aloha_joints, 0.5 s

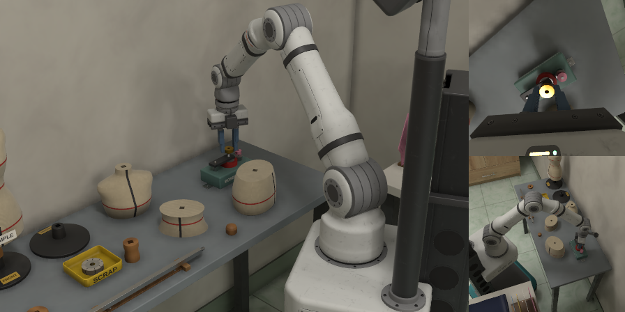R joints 41 38 93 0 50 -168, 494 -383 96, -1 1 -100, -80 -60 0, 29. Torso joints 371. Base. Camera -137 1316 984, 30 -84 -45, -94 -33 -2
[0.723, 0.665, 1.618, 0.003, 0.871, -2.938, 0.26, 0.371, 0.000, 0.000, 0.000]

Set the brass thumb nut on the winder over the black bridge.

[0.722, 0.682, 1.620, 0.003, 0.853, -2.937, 0.00, 0.371, 0.000, 0.000, 0.000]
